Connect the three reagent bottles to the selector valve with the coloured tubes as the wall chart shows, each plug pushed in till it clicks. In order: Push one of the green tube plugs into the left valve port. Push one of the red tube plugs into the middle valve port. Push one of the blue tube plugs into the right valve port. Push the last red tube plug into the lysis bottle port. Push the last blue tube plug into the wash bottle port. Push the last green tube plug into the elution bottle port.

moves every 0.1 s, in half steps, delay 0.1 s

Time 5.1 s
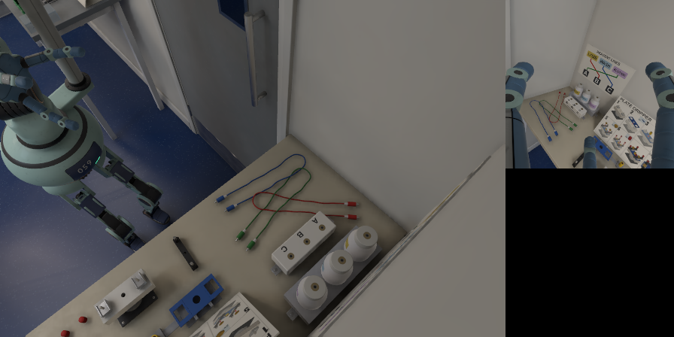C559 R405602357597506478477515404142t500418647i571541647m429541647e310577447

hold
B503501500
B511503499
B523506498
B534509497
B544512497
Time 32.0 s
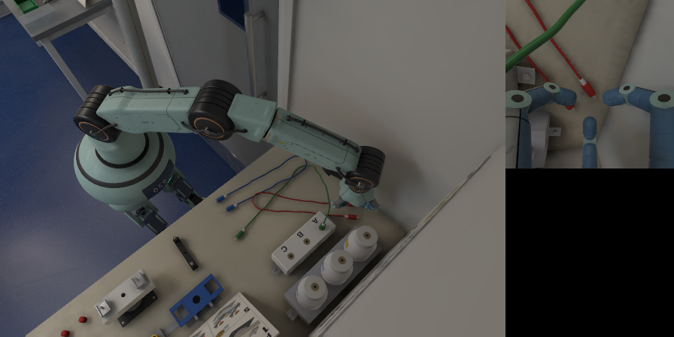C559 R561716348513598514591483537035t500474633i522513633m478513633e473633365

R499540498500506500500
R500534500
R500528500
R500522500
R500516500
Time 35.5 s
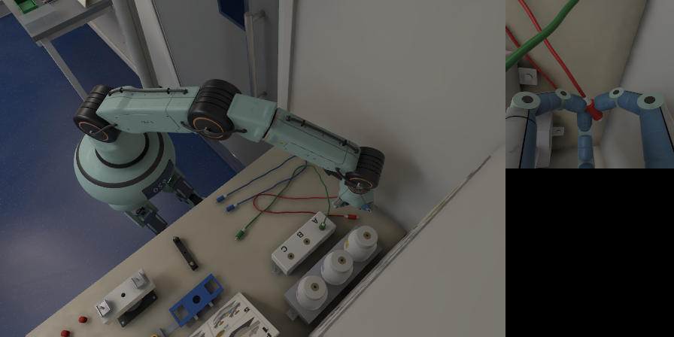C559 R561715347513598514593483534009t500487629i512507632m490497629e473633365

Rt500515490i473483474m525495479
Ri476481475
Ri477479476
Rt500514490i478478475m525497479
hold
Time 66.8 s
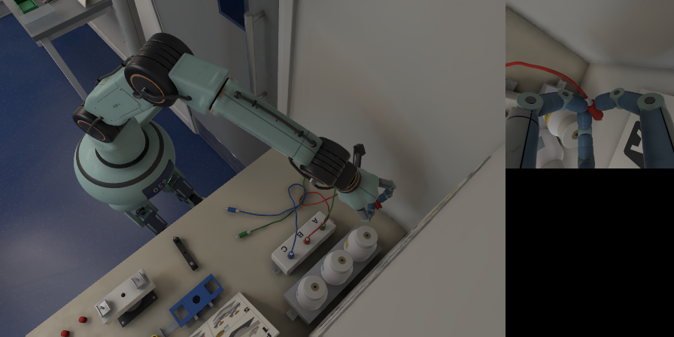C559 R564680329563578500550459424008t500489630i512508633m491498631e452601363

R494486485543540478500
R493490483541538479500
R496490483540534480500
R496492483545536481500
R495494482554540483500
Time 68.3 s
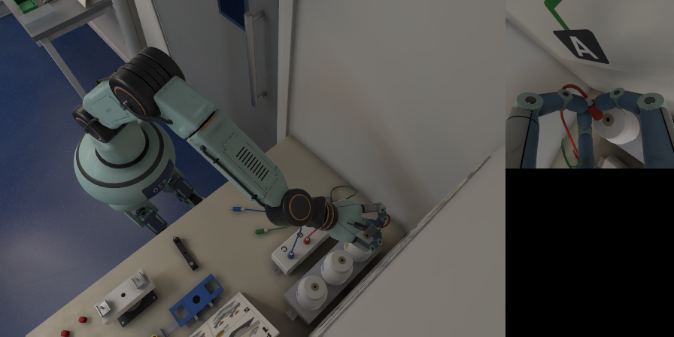C559 R563680313585553501453576454008t500489630i512508633m491498631e448603354

hold
hold
R500510500
R500520500
R500520500
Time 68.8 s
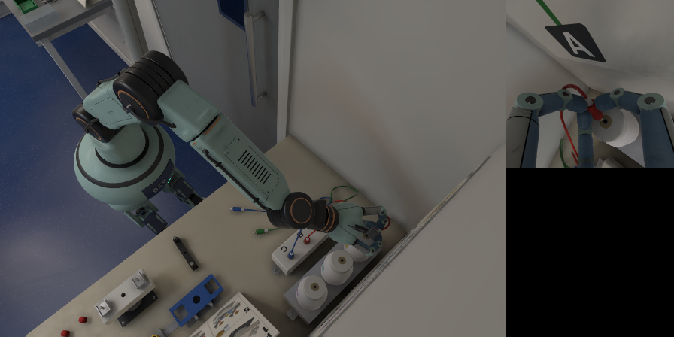C559 R563681312585553501453576454008t500489630i512508633m491498631e449604354

R500512500
R498510501
R498510501
R497508499
R497508499
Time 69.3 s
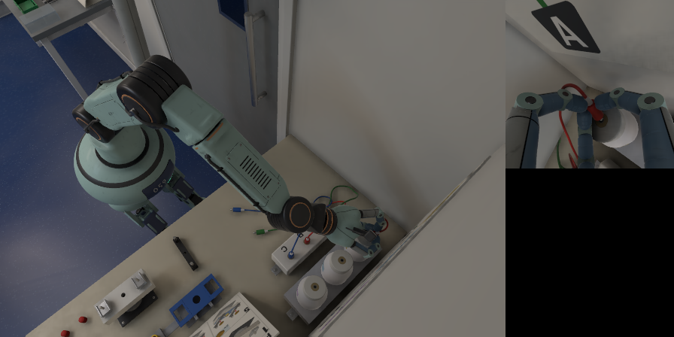C559 R563685312585553500453576454008t500489631i512508633m491498631e450605353

R494508502
R489508502
R487506502
R487508502
R486508500t500509495m514500490
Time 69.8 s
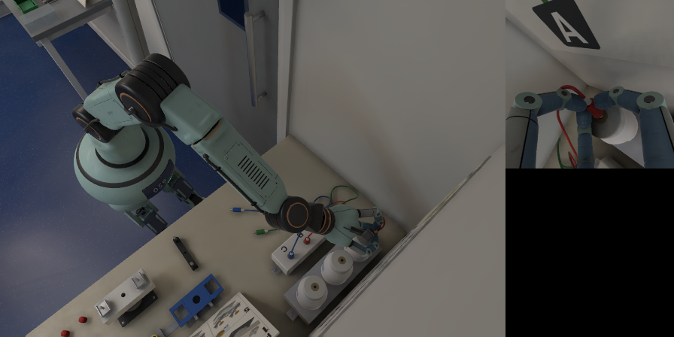C559 R562685313585553501453576454008t500487631i513506633m491497631e449604353

R484508501
hold
hold
hold
R496512501t500511493i479490484m517499487
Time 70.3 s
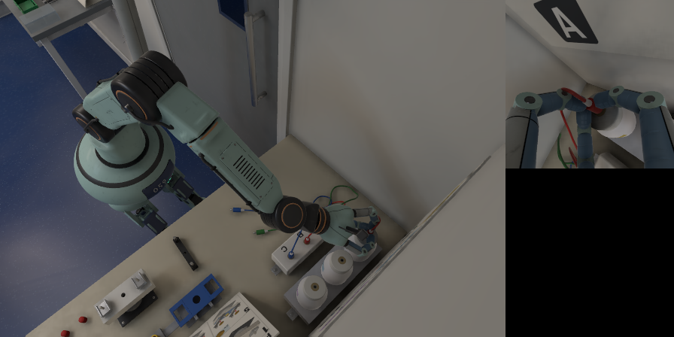C559 R560685313585552500454576454008t500487631i514506633m491497631e448603353

R496516501t500515490i475487479m520496482
R497520499t500515489i474487478m521496481
R497524499
R497526502m521497482
R498520501
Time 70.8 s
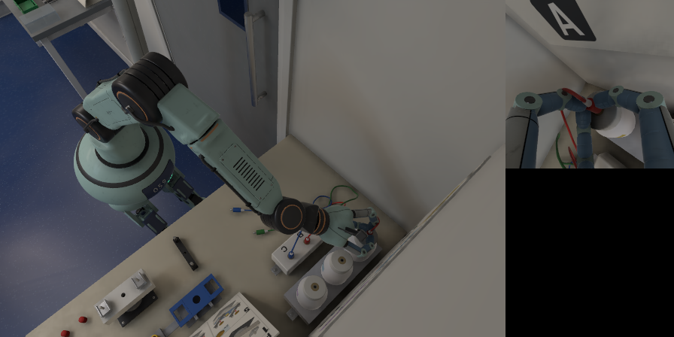C559 R560687313585552500454576454008t500487631i514506633m492495631e449604353

R498520501
hold
hold
R498510501t500514491i476489481m517495484
R500502500t500506496i486494490m507501493
R500500500t500497500i498501497m494507500
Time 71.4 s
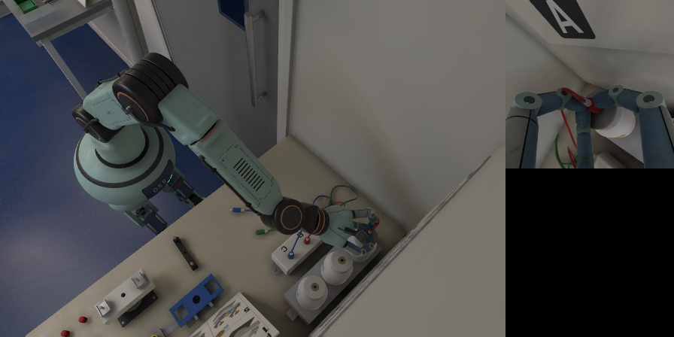C559 R560687313585553500453576454008t500487631i514506633m492495631e449604353

R497502499t500494502i503504499m489510502
R494502499t500493502m489511502
R490498500501500502500t500492502i504504500m490511503
R478494500502500506500t500491501i505503500m491511502
R466488499501500512500t500491501i505503500m492512502
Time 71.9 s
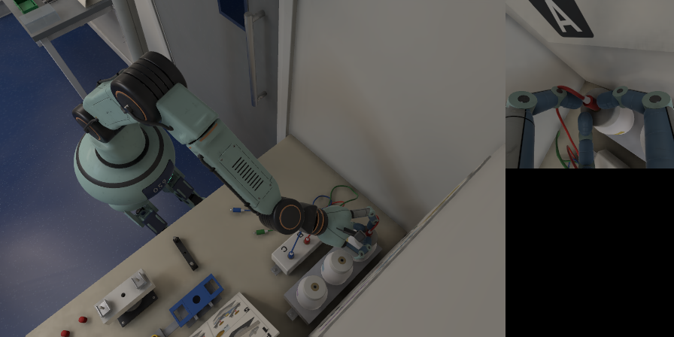C559 R558686313584554501452575455024t500479633i517510632m481506631e447602354

R450474498500500517500t500494500i505502500m495509501
R440464497499500523500t500499500m500502500
R437456500499500523500m502498499
R444456500501500519500
R466472499501500512500t500501500m502498500
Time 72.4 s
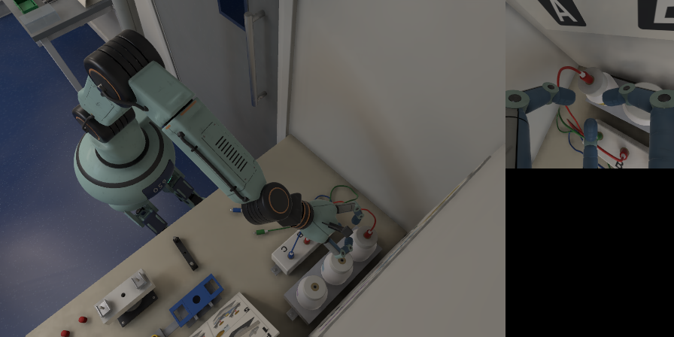C559 R543678313574567500441566455037t500473633i523512632m476514633e437591359

hold
hold
R502500499
R497500502
R475500513498498501500
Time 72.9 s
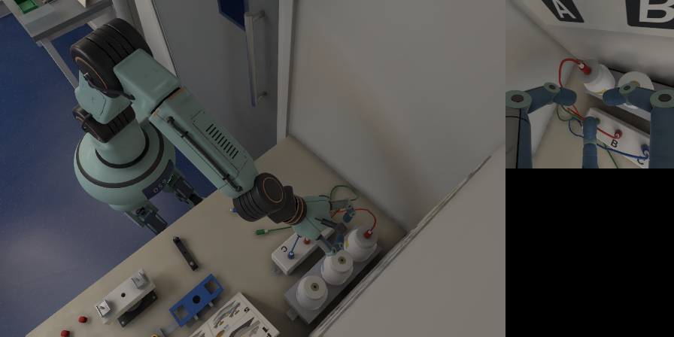C559 R540676313572569500438564455036t500474633i523512632m478513633e436591359

R451504524494494499500
R430510536484484499500
R420516543475474503500
R412524546470466509500
R412530546467464515500
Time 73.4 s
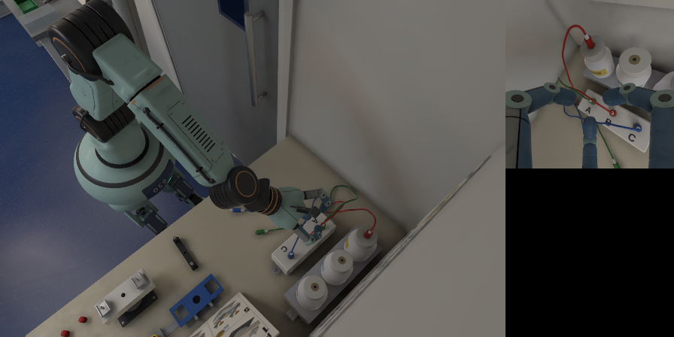C559 R523679322571570501445556438036t500474633i523512632m478513633e425582366

R425528539471468522500
R441524531477472530500
R450524527482474534500
R452524526484474533500
R449528528485470535500
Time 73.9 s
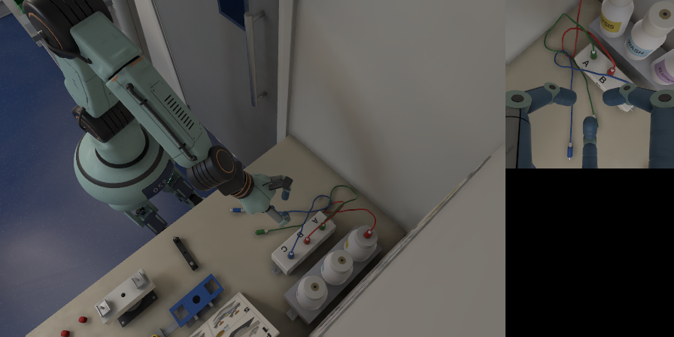C559 R507685330555583500456530416036t500474633i523512632m478513633e420579372

R446530527486468539500
R444536529486464543500
R444542529487462545500
R446546527490460548500
R449550528494462548500
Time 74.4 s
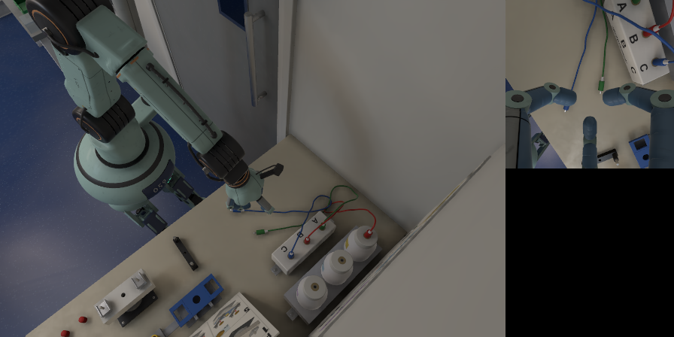C559 R489696339518598500482504402036t500474633i523512632m478513633e423580373

R454558524498470543500
R460564523499480534500
R471560515
R484548509499498506500
R492528503
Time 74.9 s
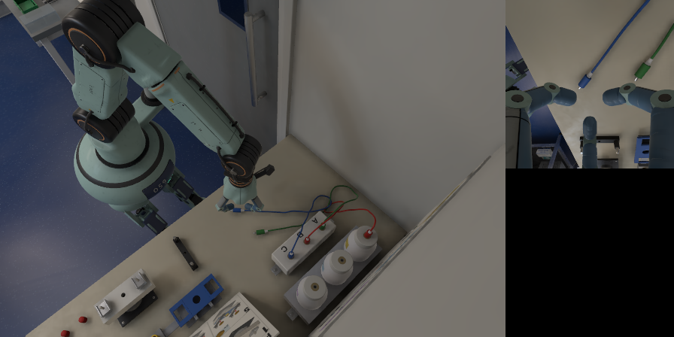C559 R479711345489599500501500400036t500474633i523512632m478513633e433585370

hold
hold
hold
R501518497
R499536496
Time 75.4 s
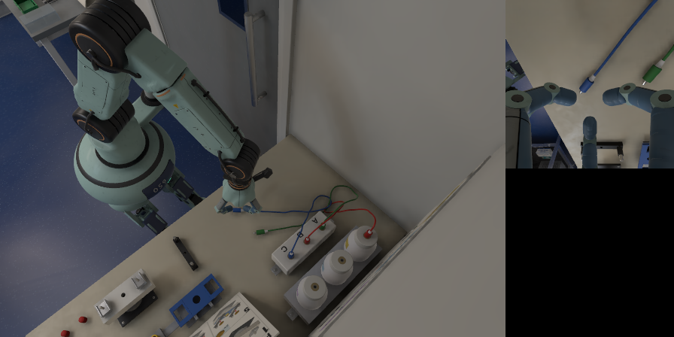C559 R478715345489599499501499400036t500474633i523512632m478513633e434586370

R499542496
R501540497
R500534500
R498528501
R500522500
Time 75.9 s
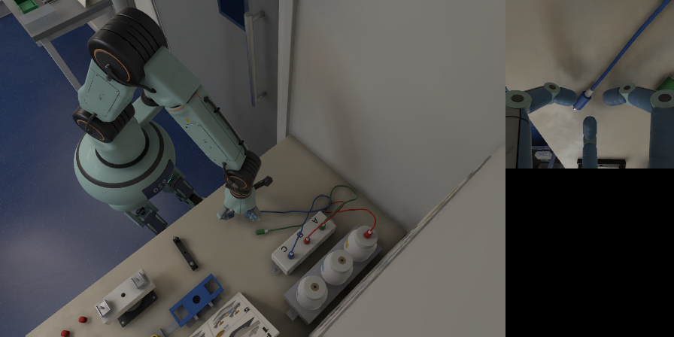C559 R478725344489599499501499400036t500474633i523512632m478513633e441591366

R500516500
R500508500
Ri500501501
hold
R498504501501498502500t500505500i497499502m504497500
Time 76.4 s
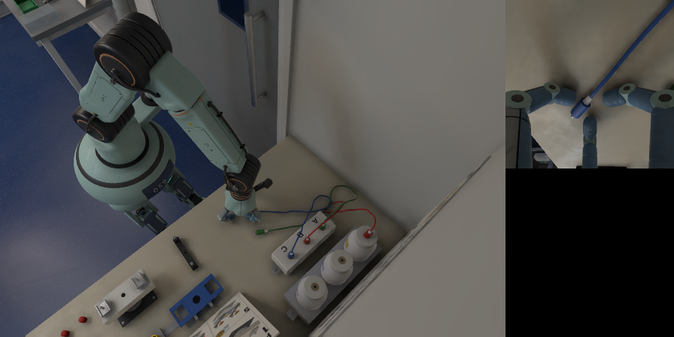C559 R478728344489599499501499400035t500474633i522512631m478513633e443593365

hold
Rt500505500m505497500
Rt500504500i497498502m505497500
Ri497498501m505497500
Rt500503500i497498501m505497500
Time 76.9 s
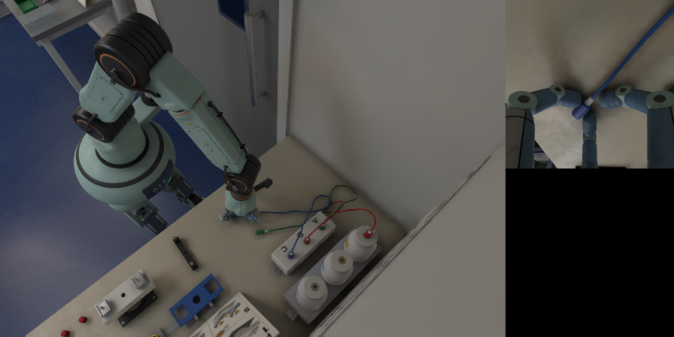C559 R478728344489599499502499400022t500481633i517510632m484509633e443593365

Rt500504500i497498501m505497500
Rt500499500m501500500
Ri497498501
Rt500502498i498499499m505497497
Rt500508496i493496496m510494493
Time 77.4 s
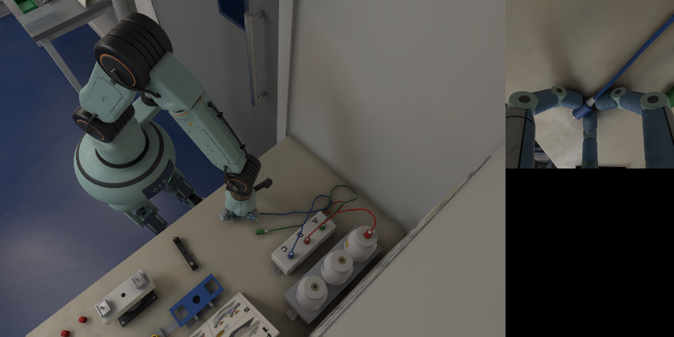C559 R478728344489599499502500400016t500481632i513508631m487508633e443593365

Rt500511494i490494492m515491489
R500500500t500511494i490494492
R500496500t500511494i492494494m511491491
R500492500
R500486500t500507497i496496498m505493496
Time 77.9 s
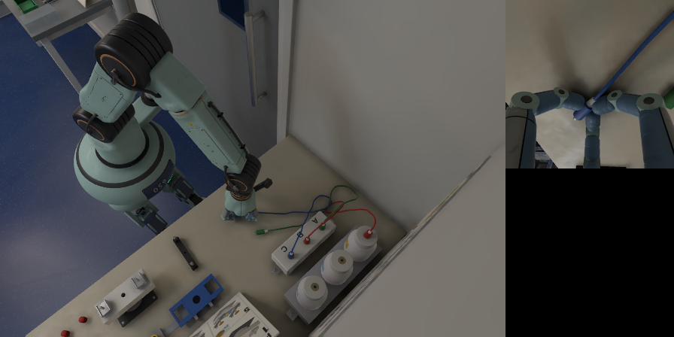C559 R477727344489599499502500400008t500484632i509507629m495508630e442593365

R500480500t500507496i496496497
R502472499
R500466500m505492495
R500456500
R500454500
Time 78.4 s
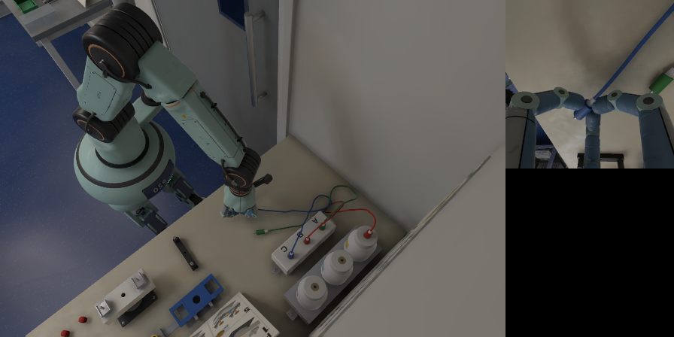C559 R477719344489599499502500400008t500484632i509507630m494508631e437588368

R500470500
hold
hold
hold
R503472498
